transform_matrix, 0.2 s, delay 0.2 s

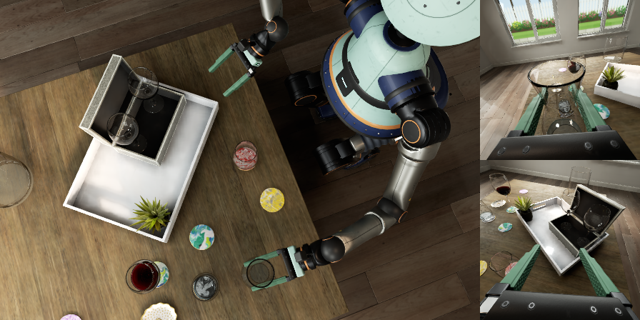R 495 -131 262, 79 14 -59, 17 -99 -1, 80. L 603 433 245, 97 -3 -25, -4 -100 -3, 55. Camera 629 380 1422, -9 -22 -97, -94 34 1
right matrix: 0.582 0.170 0.795 0.495 0.091 -0.985 0.145 -0.131 0.808 -0.012 -0.589 0.262; gripper: 0.080
left matrix: 0.247 -0.039 0.968 0.603 -0.041 -0.999 -0.029 0.433 0.968 -0.032 -0.248 0.245; gripper: 0.055

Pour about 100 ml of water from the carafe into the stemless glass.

right matrix: 0.582 0.171 0.795 0.494 0.090 -0.985 0.145 -0.131 0.808 -0.013 -0.589 0.262
left matrix: 0.182 -0.299 0.937 0.592 -0.195 -0.945 -0.264 0.336 0.964 -0.134 -0.230 0.274; gripper: 0.047
